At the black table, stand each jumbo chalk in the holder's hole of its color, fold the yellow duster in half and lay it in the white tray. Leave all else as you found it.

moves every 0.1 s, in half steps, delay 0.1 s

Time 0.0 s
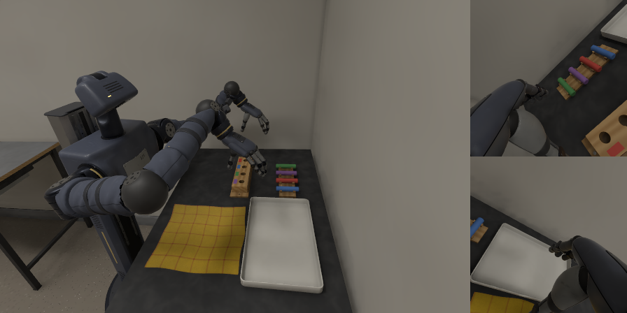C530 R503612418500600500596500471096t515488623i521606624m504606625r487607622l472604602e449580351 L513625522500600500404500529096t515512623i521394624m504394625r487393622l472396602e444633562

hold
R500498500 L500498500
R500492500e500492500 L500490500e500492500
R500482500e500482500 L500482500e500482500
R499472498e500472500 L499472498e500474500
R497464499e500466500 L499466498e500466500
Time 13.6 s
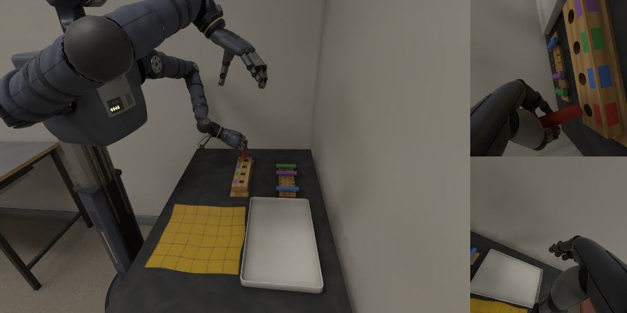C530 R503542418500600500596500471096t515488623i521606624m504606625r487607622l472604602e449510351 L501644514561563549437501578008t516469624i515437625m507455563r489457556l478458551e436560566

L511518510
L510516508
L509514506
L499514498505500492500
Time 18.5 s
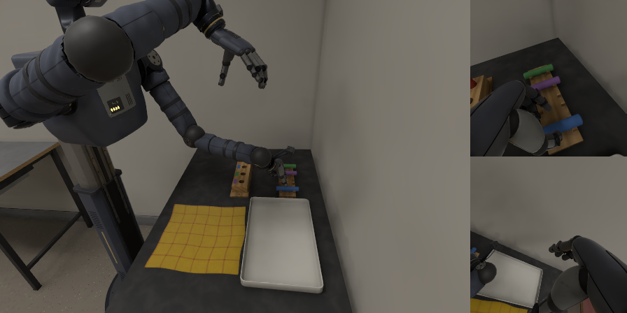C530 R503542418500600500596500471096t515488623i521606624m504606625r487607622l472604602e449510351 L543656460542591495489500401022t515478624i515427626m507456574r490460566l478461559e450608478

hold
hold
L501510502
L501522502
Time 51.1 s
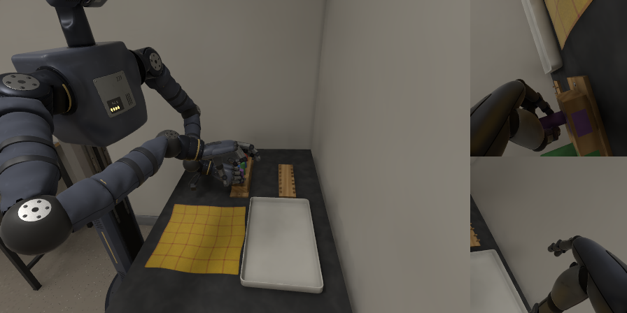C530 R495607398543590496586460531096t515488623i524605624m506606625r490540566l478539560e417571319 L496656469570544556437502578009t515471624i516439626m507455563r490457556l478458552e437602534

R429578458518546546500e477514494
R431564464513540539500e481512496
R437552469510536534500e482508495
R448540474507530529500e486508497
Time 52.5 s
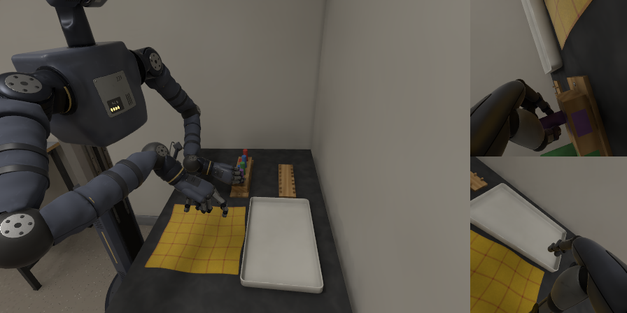C530 R471627387501600500599499486096t515488623i524605624m506606625r490540566l478539560e410575317 L496656469570544556437502578010t516471624i516438626m507455563r490457556l478458552e437602534

Lt500502500i500498500
Rt500501501i500497501m500498500 Lt500503500i500497500
R496504498t500510501i500487501m500490500 L496496498t500504500i500497500
R493512493t500511501i500485501m500488500 L491492494t500508500i500490499m500500502r500501502l500500501
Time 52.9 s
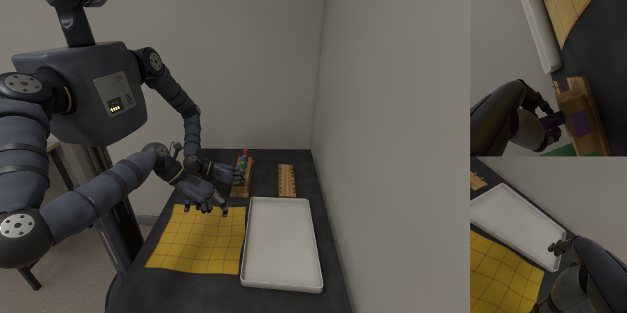C530 R471627387501600500599499486096t515489623i524604625m506605625r490540566l478539560e410575317 L496656469570544556437502578014t516474624i516436626m507455564r490457556l478458552e437603534

R489518490t500513501m500488500 L481488486t499505500m500503504r500500504l501503503
R489522490t500506500m500495500 L472484475497498502500t499498500i499499499m500500506r500501504l501502503
R487528487t500505500m500495500 L463486465484488508500t499504500i499495500m499500506r500503504l501503504
R485538484498498501500t500506500i500497500r500500499 L458494454470478517500t500512500i500487500m499500506r500502504l500500505
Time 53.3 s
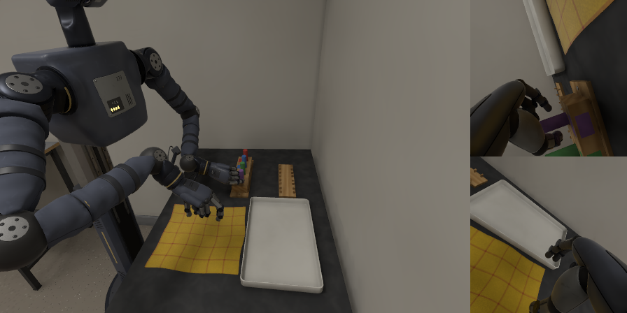C530 R468632385501600500599499486074t515503624i524590626m506592625r490540566l478539560e406576316 L490653464567549556435504576020t515477624i515429625m507456569r490459561l479461555e434605531

R482546483t500501500i500500499r499500500 L458500451460472523500t500519500i500481500r500501505
R481550481500498500500i500501500r499500500 L462502453454468525500m500500503e476526463
R480556480500498500500i500501500r500500501 L463504457453466526500e475522466
R478560481500496500500 L464506459453466526500m500500501r500500501l501500501
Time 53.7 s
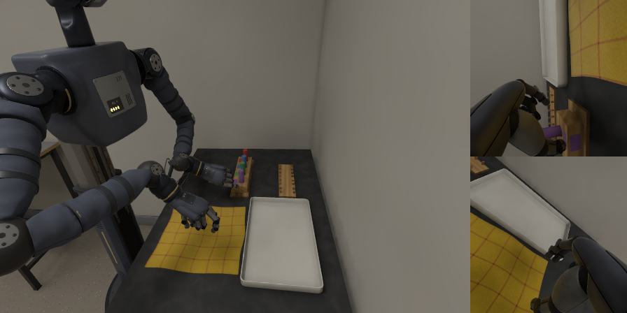C530 R465641381501600499599499487071t515504624i524590625m506590625r489540566l478539560e400578315 L482655454548572550420511559047t515495625i515411625m506456574r490460565l478461559e429611524

R479560483 L465508461453466526500
R481556481500498500500 L467508460453466526500
R485550484e484504498 L465510461453466526500
R487544487502498499500 L465512461453468526500
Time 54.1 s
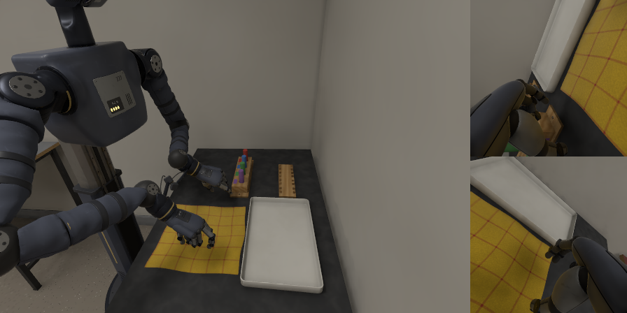C530 R460655377500600499599500489071t515504624i524589625m506590625r490540567l478539560e395580315 L472658444518595525405510530049t515497624i515410625m506456574r490460566l479461560e420614518

R491536489 L466514462458472523500
R491528494 L468514466464476518500e470508486
R495520496 L474516471477484513500
R498518497 L481518479490492507500
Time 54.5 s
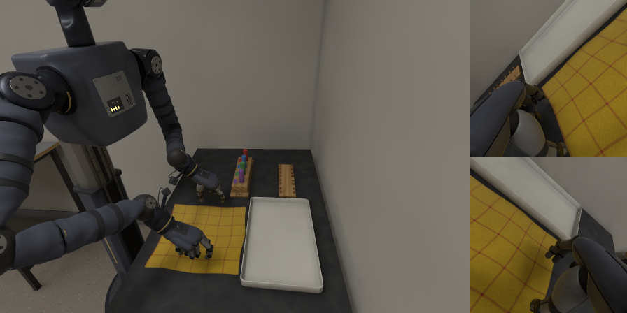C530 R459661375501600500599499490071t515504624i524589625m506590625r490540567l478539560e393581315 L465660436503600503401502512049t515497624i515410625m506456574r490460566l479461560e414616515

R499512498 L489514486497498502500
hold
R500500500
hold
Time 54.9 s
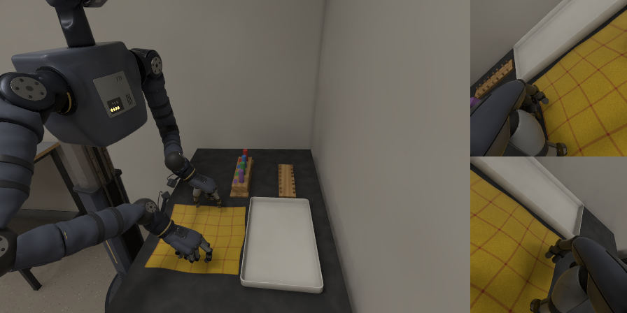C530 R458663375501600500599499490071t515504624i524589625m506590625r490540567l478539560e392582315 L463663434501600500401501510049t515497624i515410625m506456574r490460566l479461560e412617513

hold
Lt500501500i501498500m500500501
Lt500505500i503494500m500498515
Lt500510500i506489500m499485536
Lt500513499i506488500m499453547
Lt500511499i505493500m501441534
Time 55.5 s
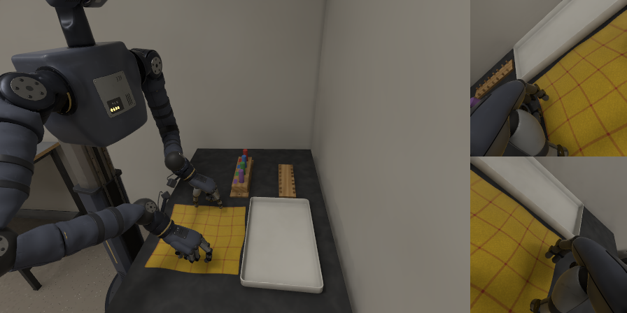C530 R458663375501600500599499490071t515504624i524589625m506590625r490540567l478539560e392582315 L463663434501600500401501510071t515506624i520399625m505442612r490460566l479461560e412617513

Li503495499m502457514
Lm501477501
Lt500501500
hold
